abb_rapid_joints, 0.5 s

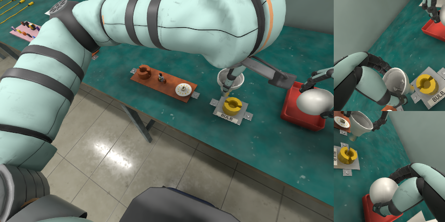R joints 108 92 -82 137 -121 61 -147, 473 -178 115, 3 2 -100, 86 51 3, 50, tips 14 10 105, 18 74 106, 4 72 105. L joints 101 41 -60 120 102 -123 126, 484 -3 127, 0 1 -100, -98 19 0, 52, tips 13 -6 105, 18 -70 105, 3 -71 105. Torso joints 126. Base. Camera 216 28 411, 43 26 -87, 34 -93 -11
T_ROB_R: MoveAbsJ [108.4,91.7,-82.3,136.7,-121.1,60.8,-147.5], vmax, fine, tool0;
T_ROB_R: g_MoveTo 50.0;
T_ROB_R: Set_thumb [13.6,10.3,104.6];
T_ROB_R: Set_index [17.6,73.9,106.5];
T_ROB_R: Set_middle [3.6,72.0,105.5];
T_ROB_L: MoveAbsJ [101.1,41.2,-59.9,120.3,102.1,-122.7,126.5], vmax, fine, tool0;
T_ROB_L: g_MoveTo 52.2;
T_ROB_L: Set_thumb [13.3,-5.7,104.8];
T_ROB_L: Set_index [17.6,-70.4,105.4];
T_ROB_L: Set_middle [3.2,-70.6,105.2];
Set_torso [126.0];
Set_base [0.0,0.0,0.0];

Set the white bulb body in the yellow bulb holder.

T_ROB_R: MoveAbsJ [109.6,95.6,-80.8,142.3,-113.2,59.5,-156.0], vmax, fine, tool0;
T_ROB_R: g_MoveTo 35.5;
T_ROB_R: Set_thumb [12.7,23.7,102.8];
T_ROB_R: Set_index [17.5,71.5,106.5];
T_ROB_R: Set_middle [4.1,60.0,103.5];
T_ROB_L: MoveAbsJ [101.4,35.4,-63.0,117.7,98.6,-122.6,129.5], vmax, fine, tool0;
T_ROB_L: g_MoveTo 37.7;
T_ROB_L: Set_thumb [14.1,-22.5,103.7];
T_ROB_L: Set_index [17.8,-60.5,104.5];
T_ROB_L: Set_middle [3.5,-63.5,104.2];
Set_torso [124.9];
Set_base [0.1,0.0,0.0];
